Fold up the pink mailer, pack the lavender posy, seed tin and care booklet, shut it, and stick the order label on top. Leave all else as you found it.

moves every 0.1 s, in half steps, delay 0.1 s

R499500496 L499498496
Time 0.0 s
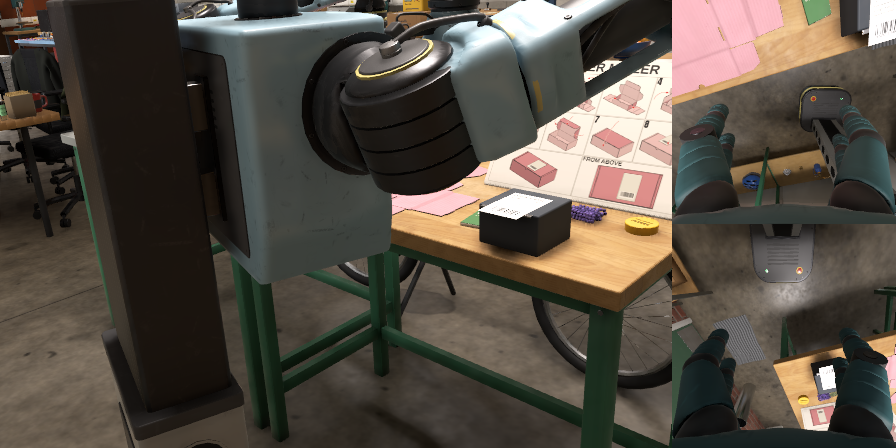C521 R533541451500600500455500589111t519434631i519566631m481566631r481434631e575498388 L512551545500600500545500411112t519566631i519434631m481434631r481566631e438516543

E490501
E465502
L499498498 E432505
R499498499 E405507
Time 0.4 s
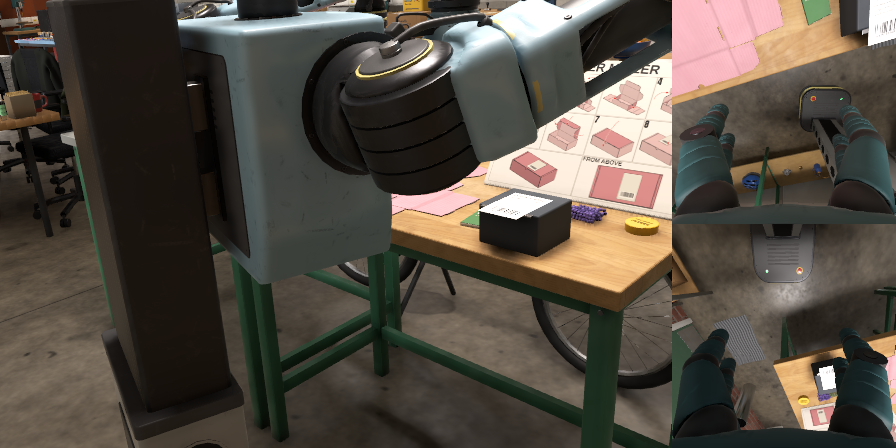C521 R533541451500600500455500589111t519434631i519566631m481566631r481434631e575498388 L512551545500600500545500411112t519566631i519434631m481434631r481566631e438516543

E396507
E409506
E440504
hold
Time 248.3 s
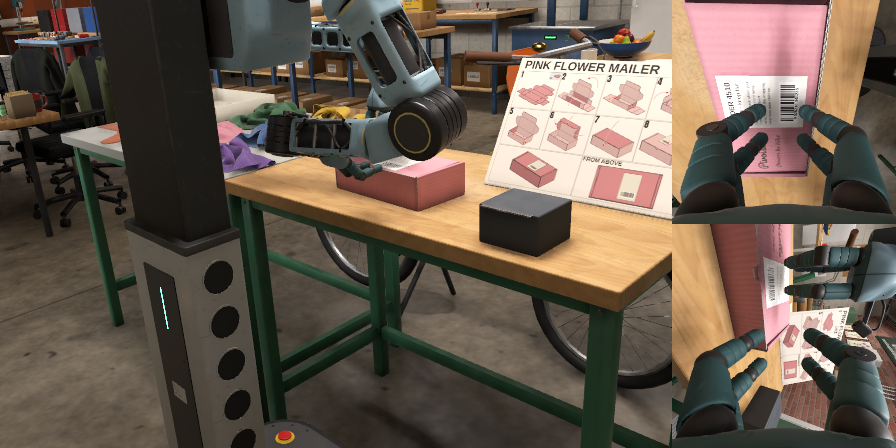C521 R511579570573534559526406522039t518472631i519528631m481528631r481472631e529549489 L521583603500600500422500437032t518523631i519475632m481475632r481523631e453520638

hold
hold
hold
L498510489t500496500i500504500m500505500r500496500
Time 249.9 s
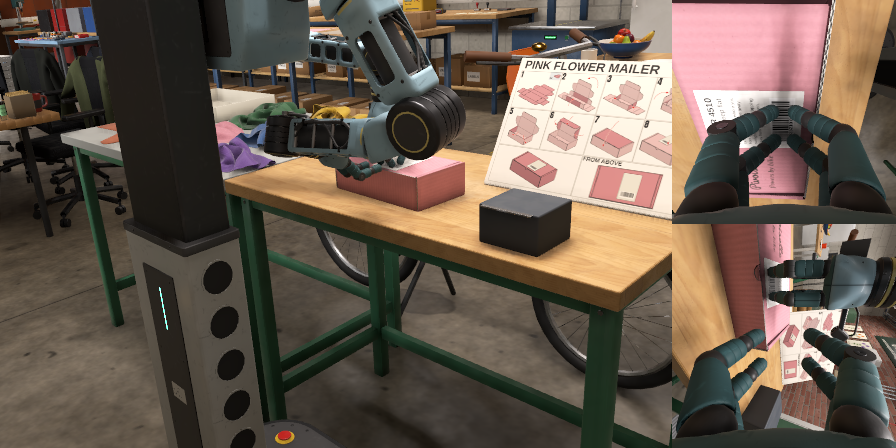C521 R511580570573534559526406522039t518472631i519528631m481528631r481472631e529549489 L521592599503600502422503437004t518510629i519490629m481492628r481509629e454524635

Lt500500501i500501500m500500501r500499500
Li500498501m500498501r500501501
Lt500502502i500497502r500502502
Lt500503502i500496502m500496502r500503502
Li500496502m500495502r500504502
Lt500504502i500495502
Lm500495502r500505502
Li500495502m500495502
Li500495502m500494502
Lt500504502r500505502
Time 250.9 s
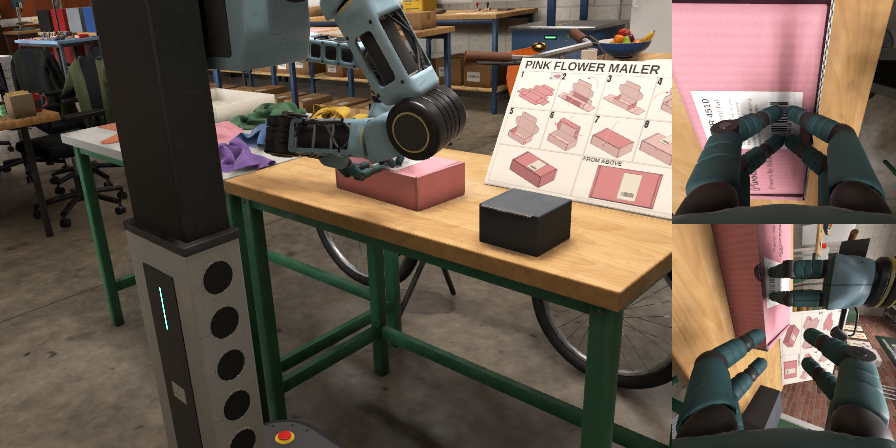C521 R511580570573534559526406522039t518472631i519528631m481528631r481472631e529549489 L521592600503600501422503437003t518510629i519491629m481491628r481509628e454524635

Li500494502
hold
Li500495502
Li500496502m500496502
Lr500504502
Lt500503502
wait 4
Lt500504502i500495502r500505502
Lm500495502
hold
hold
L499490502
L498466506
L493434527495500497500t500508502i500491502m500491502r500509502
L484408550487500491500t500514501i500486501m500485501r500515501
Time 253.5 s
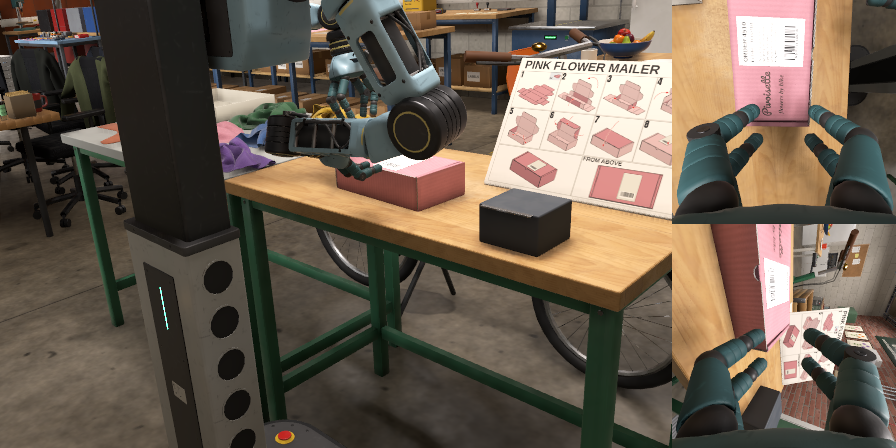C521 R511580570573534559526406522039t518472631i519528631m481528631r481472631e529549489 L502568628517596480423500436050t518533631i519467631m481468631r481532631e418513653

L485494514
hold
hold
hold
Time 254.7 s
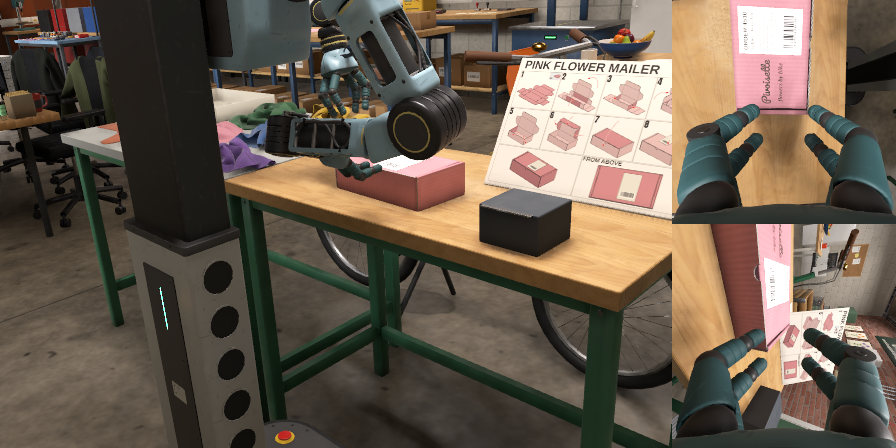C521 R511580570573534559526406522039t518472631i519528631m481528631r481472631e529549489 L501567630517596478423499437050t518533631i519467631m481468631r481532631e416512654

hold
hold
hold
hold
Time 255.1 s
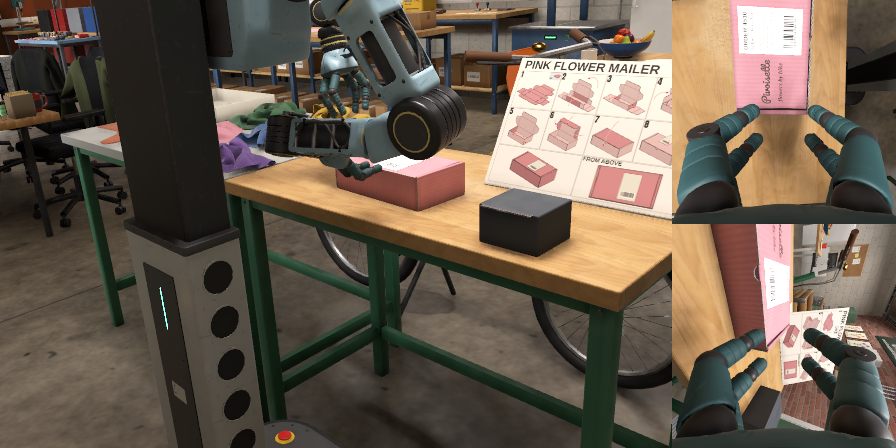C521 R511580570573534559526406522039t518472631i519528631m481528631r481472631e529549489 L501567630517596478423499437050t518533631i519467631m481468631r481532631e416512654

done
